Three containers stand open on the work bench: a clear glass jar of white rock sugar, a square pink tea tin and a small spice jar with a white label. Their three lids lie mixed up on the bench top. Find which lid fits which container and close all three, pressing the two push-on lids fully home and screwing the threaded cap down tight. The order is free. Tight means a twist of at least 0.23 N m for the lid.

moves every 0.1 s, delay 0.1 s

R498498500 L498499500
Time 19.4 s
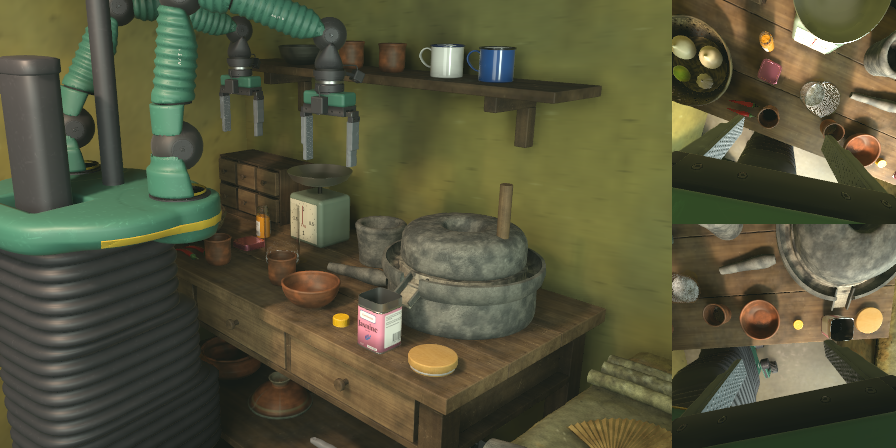C518 R495588627500600500578500438110e420499618 L437589725500600500578500438110e366506694

B504496500
B513487500
L501499500 B523477500
B528472500
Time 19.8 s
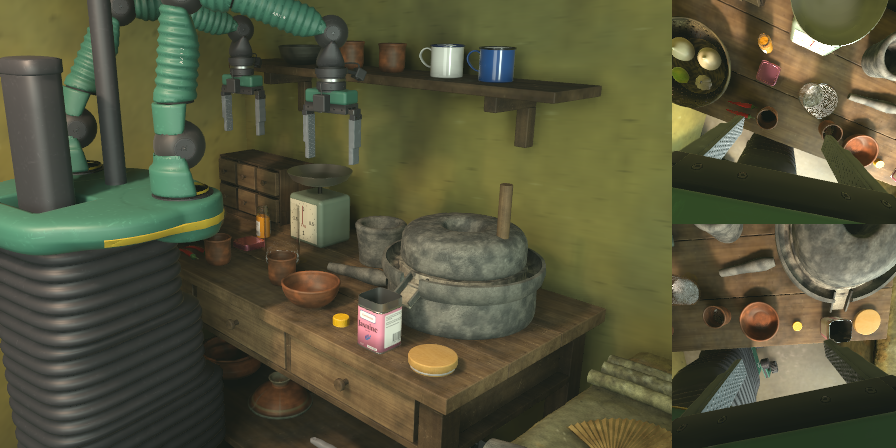C518 R500587629501600500578499438110e427499619 L441588726501600500578499438110e373506695

R509504498 B526475500
B516485500
hold
hold
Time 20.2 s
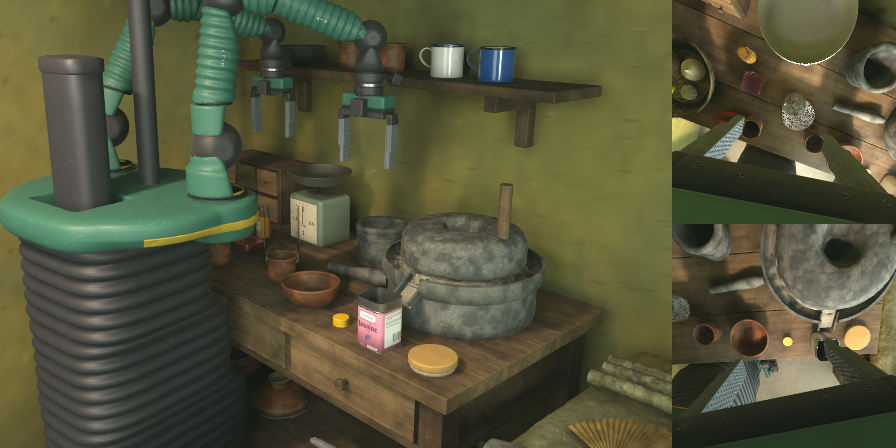C518 R517590629498600500578501438110e438499620 L458590726498600500578501438110e384506696

hold
hold
hold
hold
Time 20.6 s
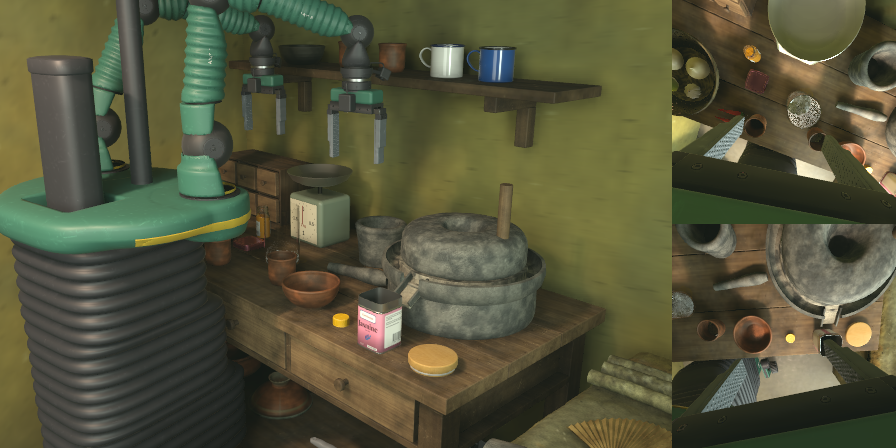C518 R511588630500600500578500438110e437499621 L452589728500600500578500438110e383506696

hold
hold
hold
hold
